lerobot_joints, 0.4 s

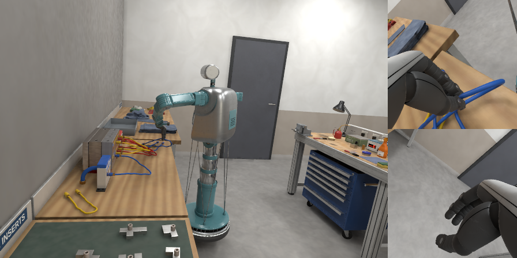R joints 100 109 -99 141 50 -97 100, 274 -505 238, 0 0 -100, 35 -94 0, 28, tips 15 25 124, 21 69 125, 4 68 125. L joints 91 72 -122 120 100 -30 -39, 324 235 93, -8 -3 -100, -31 95 0, 0, tips 15 -37 125, 21 -49 125, 5 -51 126. Torso joints 401. Base. Camera -729 1932 633, 41 -89 -22, -90 -44 8
{"right_j1.pos": 100.0, "right_j2.pos": 108.9, "right_j3.pos": -99.4, "right_j4.pos": 140.5, "right_j5.pos": 49.9, "right_j6.pos": -96.6, "right_j7.pos": 99.5, "right_grip.pos": 29, "right_thumb_x.pos": 15.4, "right_thumb_y.pos": 25.1, "right_thumb_z.pos": 124.0, "right_index_x.pos": 21.3, "right_index_y.pos": 68.7, "right_index_z.pos": 125.4, "right_middle_x.pos": 4.3, "right_middle_y.pos": 68.0, "right_middle_z.pos": 124.8, "left_j1.pos": 91.0, "left_j2.pos": 72.2, "left_j3.pos": -122.4, "left_j4.pos": 120.3, "left_j5.pos": 100.1, "left_j6.pos": -29.6, "left_j7.pos": -38.9, "left_grip.pos": 0, "left_thumb_x.pos": 14.9, "left_thumb_y.pos": -37.3, "left_thumb_z.pos": 125.3, "left_index_x.pos": 21.1, "left_index_y.pos": -49.4, "left_index_z.pos": 125.4, "left_middle_x.pos": 5.2, "left_middle_y.pos": -51.3, "left_middle_z.pos": 125.8, "t1.pos": 400.6, "forward.pos": 0.0, "left.pos": 0.0, "turn_left.pos": 0.0}

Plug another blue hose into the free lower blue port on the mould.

{"right_j1.pos": 99.9, "right_j2.pos": 108.9, "right_j3.pos": -99.4, "right_j4.pos": 140.5, "right_j5.pos": 49.9, "right_j6.pos": -96.5, "right_j7.pos": 99.5, "right_grip.pos": 29, "right_thumb_x.pos": 15.3, "right_thumb_y.pos": 25.2, "right_thumb_z.pos": 123.9, "right_index_x.pos": 21.3, "right_index_y.pos": 68.7, "right_index_z.pos": 125.5, "right_middle_x.pos": 4.3, "right_middle_y.pos": 68.0, "right_middle_z.pos": 124.8, "left_j1.pos": 98.3, "left_j2.pos": 78.0, "left_j3.pos": -116.9, "left_j4.pos": 125.0, "left_j5.pos": 102.8, "left_j6.pos": -39.1, "left_j7.pos": -28.3, "left_grip.pos": 0, "left_thumb_x.pos": 21.4, "left_thumb_y.pos": -81.4, "left_thumb_z.pos": 99.9, "left_index_x.pos": 17.7, "left_index_y.pos": -22.3, "left_index_z.pos": 110.5, "left_middle_x.pos": 5.0, "left_middle_y.pos": -35.8, "left_middle_z.pos": 116.8, "t1.pos": 400.5, "forward.pos": 0.0, "left.pos": 0.1, "turn_left.pos": 0.0}
